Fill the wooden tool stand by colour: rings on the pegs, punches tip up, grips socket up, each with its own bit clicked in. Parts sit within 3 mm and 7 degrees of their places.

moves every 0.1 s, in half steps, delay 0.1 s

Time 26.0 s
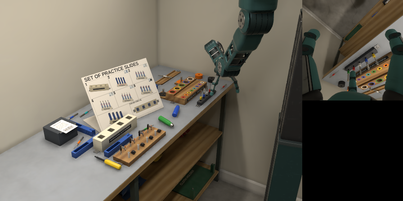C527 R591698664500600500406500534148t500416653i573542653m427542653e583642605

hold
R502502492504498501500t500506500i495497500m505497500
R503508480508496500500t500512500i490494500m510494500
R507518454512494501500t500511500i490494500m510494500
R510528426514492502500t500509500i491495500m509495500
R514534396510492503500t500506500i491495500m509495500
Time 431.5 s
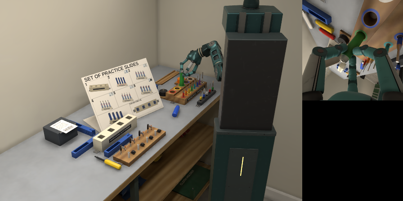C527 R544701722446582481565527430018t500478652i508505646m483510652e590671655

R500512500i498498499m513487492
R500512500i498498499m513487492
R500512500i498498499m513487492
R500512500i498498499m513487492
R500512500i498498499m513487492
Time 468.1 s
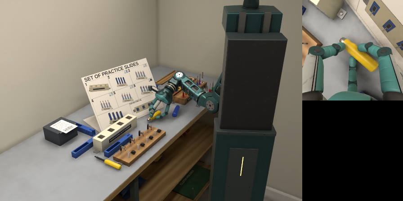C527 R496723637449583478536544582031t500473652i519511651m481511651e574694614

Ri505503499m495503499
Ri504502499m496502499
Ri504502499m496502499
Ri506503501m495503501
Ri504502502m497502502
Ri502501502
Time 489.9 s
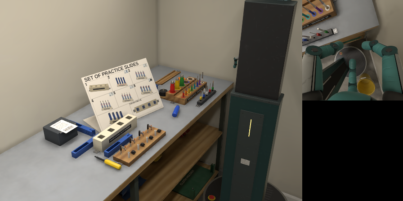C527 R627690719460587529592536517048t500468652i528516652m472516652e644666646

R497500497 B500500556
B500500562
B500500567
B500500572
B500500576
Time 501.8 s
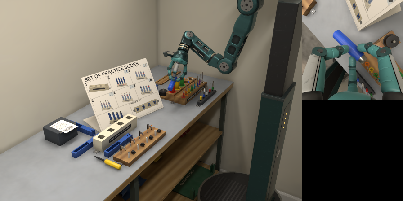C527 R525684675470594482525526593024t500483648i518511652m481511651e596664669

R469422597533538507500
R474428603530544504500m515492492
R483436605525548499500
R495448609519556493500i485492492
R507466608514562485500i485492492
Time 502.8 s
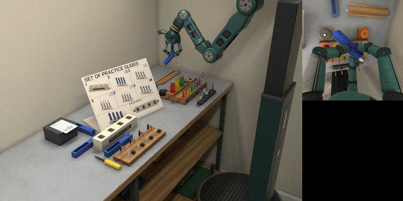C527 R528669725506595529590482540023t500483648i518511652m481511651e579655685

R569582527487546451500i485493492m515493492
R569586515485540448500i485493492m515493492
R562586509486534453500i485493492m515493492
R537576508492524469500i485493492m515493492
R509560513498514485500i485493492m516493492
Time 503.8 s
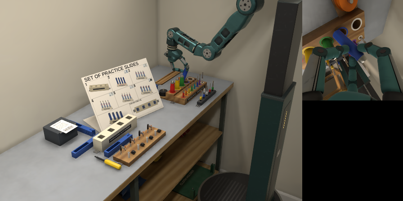C527 R546696732556583506582444508023t500483649i518511652m481511651e578652688

Rt500505501i491495496m509495496
Rt500505500
hold
hold
hold
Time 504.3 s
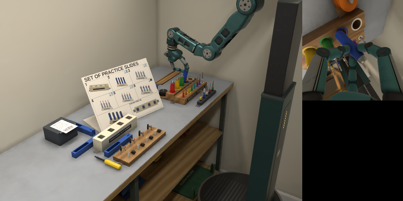C527 R546696732556583506583444508023t500485651i519511652m481511652e578653688

Rt500503499
hold
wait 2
Rt500501500i495497498m504497499
Rt500506497i489494495m510494495
Rt500510495i484491492m516491492
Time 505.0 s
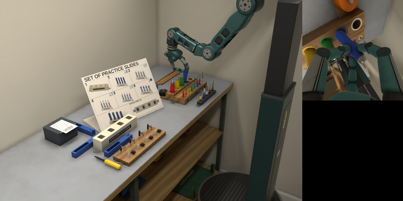C527 R546696732556583506583444508023t500485651i519511652m481511652e578653688

Rm517490491
Rt500506497i483491491
Rt500505498
Rt500505500
Rt500507498i490494495m510494495
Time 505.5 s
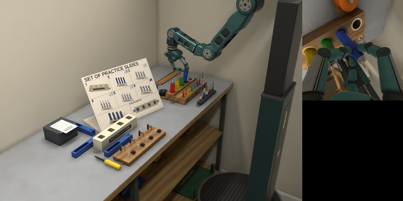C527 R546696732556583506583444508020t500489649i518511652m481511652e578653688

hold
Rt500507497
Rm511494495
hold
Rm510495496
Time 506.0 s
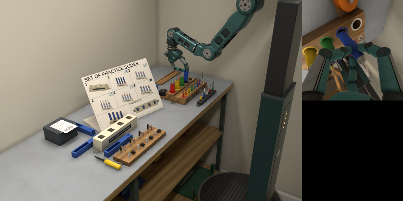C527 R546696732556583506583444508019t500490651i519511652m481511652e578653688

hold
hold
hold
Rt500500501i495497498m505497498
Rt500505498i489494495m511493495
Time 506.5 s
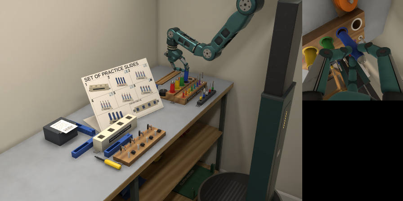C527 R546696732556583506583444508019t500490650i519511652m480511652e578653688

Rt500510495i484491492m517490492
hold
Rt500509495
Ri484490491
hold
R496498499499490496500m516491491
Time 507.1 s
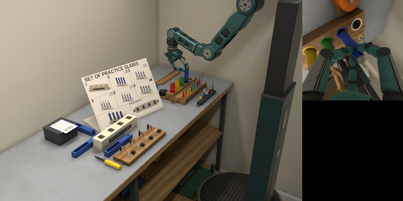C527 R546696732556583506583444508018t500491650i518511652m481511652e578653688

R494496498498480491500
R494496498498484491500
hold
R501500498
hold
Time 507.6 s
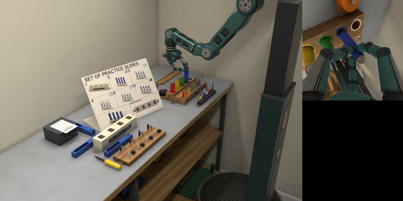C527 R545695732559580510579440516018t500491650i518511652m481511652e576652688

hold
R502504501
R502508501501500502500
R500512500
R500512500
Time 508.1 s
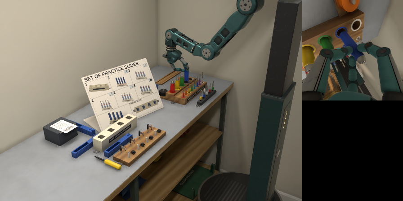C527 R545696732558581510579441516018t500491650i518511652m481511652e576652688

R500512500
R500512500
R500512500
R500512500
R500510500
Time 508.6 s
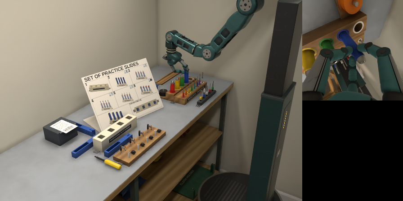C527 R545699732558581511579441516018t500491650i518511652m481511652e577652687

R500510500
R500512500
R500512500
R500512500t500507496m517492492
R500512500m517492492
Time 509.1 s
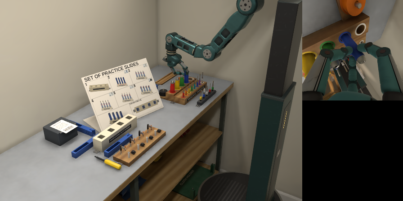C527 R545702732558581511579441516018t500491650i518511652m481511652e577653687

R500512500m517492492
R501510498m517492492
R501510498m517492492
R500512500m517492492
R500512500m517492492
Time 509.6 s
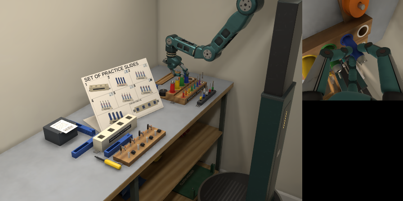C527 R546705731558581511579441516018t500491650i518511652m481511652e577653687

R500512500m517492491
R500510500m517492491
Rm517492491
Rm517492492
Rm517492492
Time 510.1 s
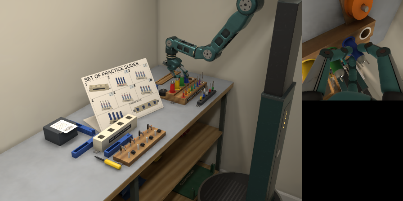C527 R545708732558581511579441516018t500491650i518511652m481511652e578653687

Rm517492492
Rt500504498i490495496m510496496
Rt500501500i499499500m501500500
Rt500499500i501500500m499500500
Rt500498500i501501500m499501500
Rt500498499i501501499m499501499
Rt500497500i502501499m498501499
Rt500487501i507504500m494504500
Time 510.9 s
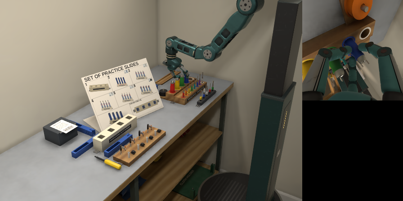C527 R545708732558581511579441516023t500489650i521512652m479512652e578653687

Rt500486502
Rt500488501i504502500m497502500
Rt500494501i499500500m501500500
Ri498499500m502499500
hold
hold
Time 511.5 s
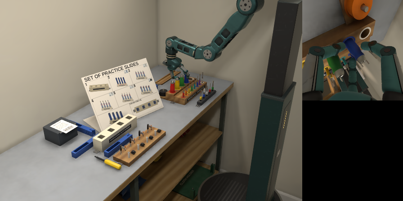C527 R545708732558581511579441516040t500472652i525515652m475515652e578653687

hold
R500484500t500497500i502501500m498501500
R500466500
R500448500
R496438505500494500500
R477446529505472504500
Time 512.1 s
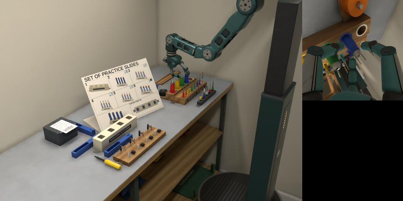C527 R546702732558581511579441516044t500470652i526515652m474515653e577653687

R456460554510446507500
R441472564514432508500
R434472567514428508500
R427472561516428509500
R424468558519428507500
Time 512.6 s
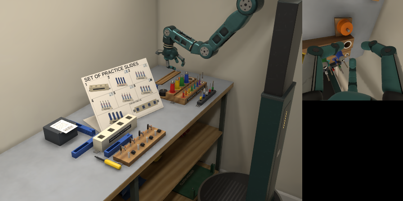C527 R534692745542581540569443544045t500469652i527515652m473515653e573649690

R420466550521428506500
R415462545521428506500
R413462536521428506500
R411458529522428504500
R411456521524430503500
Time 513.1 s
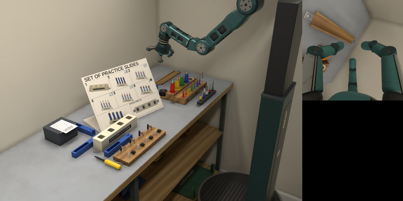C527 R512682758502573569536436568045t500469652i527515652m473515653e568645692

R411454515526430503500
R413456505527430501500
R415454499529430502500
R417454492529430500500
R421454486532432498500
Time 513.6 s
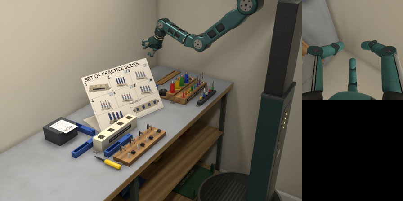C527 R488671761456556570495421561045t500469652i527515652m473515653e564641694

R425456479532432498500
R431458473534432497500
R437460466534434497500
R442462463535434495500
R447466460537434496500
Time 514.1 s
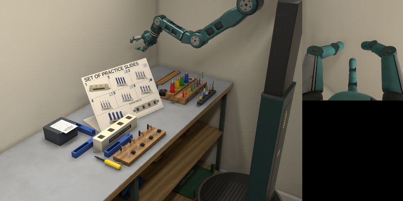C527 R468659755421541546467409524045t500469652i527515652m473515653e560636696

R454470458537436494500
R460476456539438494500
R467478455540438492500
R472484457541438493500
R478486459544438491500
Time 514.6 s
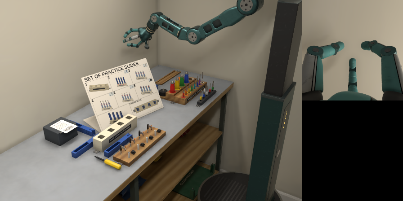C527 R456652743407536509463411472045t500469652i527515652m473515653e556631697

R484492460544440491500
R489496464544442489500
R494500469544442489500
R497504472547444488500
R501506480549444489500
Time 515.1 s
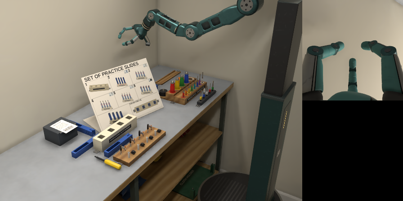C527 R453650733415547477484434426045t500469652i527515652m473515653e553625698

R504508485549446489500
R508510494549446489500
R509510498551448487500
R510512507554450486500
R509512511552452485500
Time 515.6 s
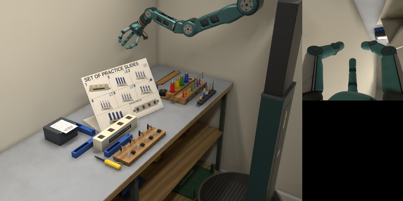C527 R454653729436568465521472406045t500469652i527515652m473515653e550621698

R508514515545460488500
R504510514534470491500
R504506507518484495500
R501502502506494500500
hold
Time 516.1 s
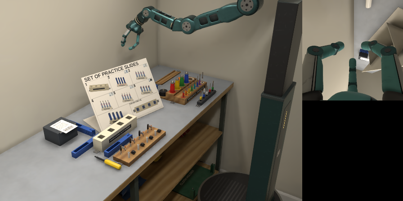C527 R456656732453584474548500412045t500469652i527515652m473515653e548617698

R500500500500500500500
hold
R500500500
hold
R500506500
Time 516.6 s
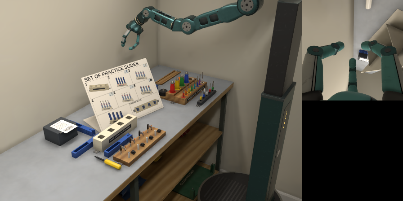C527 R456656732453584474549500413045t500469652i527515652m473515653e548617698

R500514500e500516500
R500526500e500528500
R500536500e500540500
R500542500e500542500
R500554500e502546501
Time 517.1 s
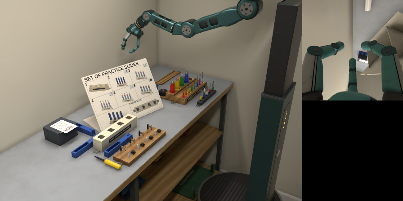C527 R456662732453584474548500413045t500469652i527515652m473515653e548622698

R500554500e502546501
R500550500e500546500
R500544500e500546500
R500546500e500546500
R500544500e500546500
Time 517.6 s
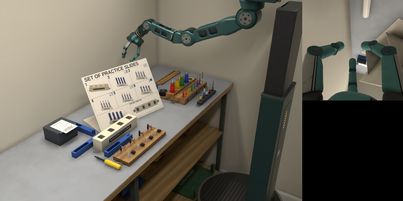C527 R456675732453584474548500413045t500469652i527515652m473515653e548634698

R500548500e500546500
R500544500e500546500
R500544500e500546500
R500544500e500546500
R500546500e500546500
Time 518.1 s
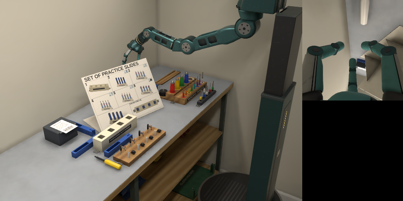C527 R456687733453584474548500413045t500469652i527515652m473515653e548646698

R500548500e500546500
R500546500e500546500
R500546500e500546500
R500544500e500546500
R500546500e500546500
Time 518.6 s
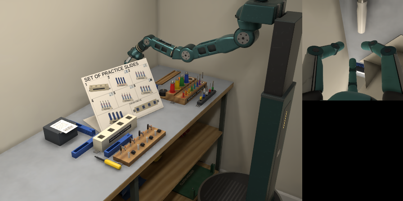C527 R456699733453584474548500413045t500469652i527515652m473515653e548658698

R500544500e500546500
R500544500e500546500
R500538500e500546500
R500530500e500540500
R500520500e500526500
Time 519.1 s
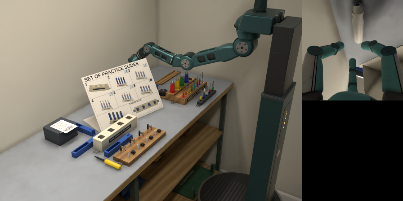C527 R456710733453584474548500413045t500469652i527515652m473515653e548670698

hold
hold
hold
hold
hold
R500506500
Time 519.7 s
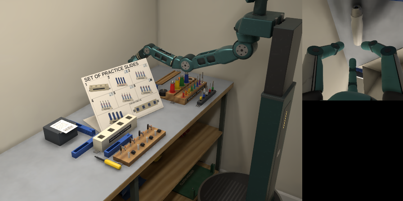C527 R456712733453584474548500413045t500469652i527515652m473515653e548673698

R500510500
R501512498
R501512498
R501514498
R500514500
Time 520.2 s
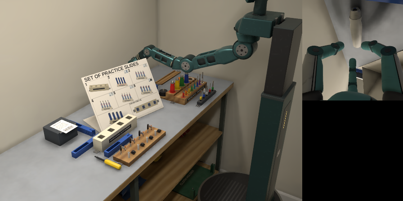C527 R456714732453584474548500413045t500469652i527515652m473515653e548674698

R498512499
R498510499
R500510500
R500514500
R500514500
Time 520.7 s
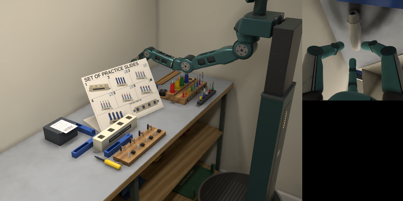C527 R456717732453584474549500413045t500469652i527515652m473515653e548674697

R500512500
R500512500
R500512500
R500512500
R500512500
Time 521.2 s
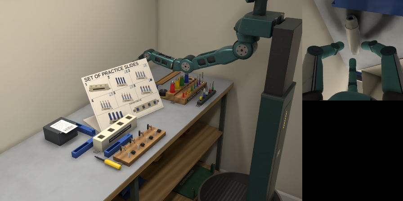C527 R456720732453584474548500413045t500469652i527515652m473515653e548674697

R500512500
R500512500
R500510500
hold
hold
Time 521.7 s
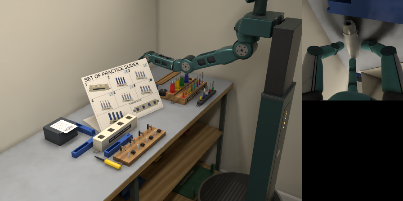C527 R456723732453584474548500413045t500469652i526515652m473515653e548674697

Rt500505500i496497500
Rt500506501i496498501
Rt500508500i496498501
Rt500509499i491495497
Rt500509499i491495496
Rt500507500i491495496
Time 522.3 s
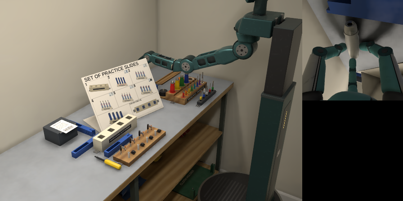C527 R456723732453584474548500413037t500476653i523513653m473516653e548674697

Rt500507500i491495496
Rt500508499
Rt500510498
hold
hold
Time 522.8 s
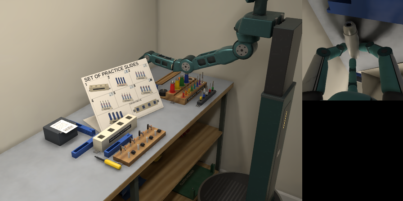C527 R456723732453584474548501413034t500479655i521512652m473516653e548674697

hold
R500494500
R500486500
R500470500499498502500
R500460500
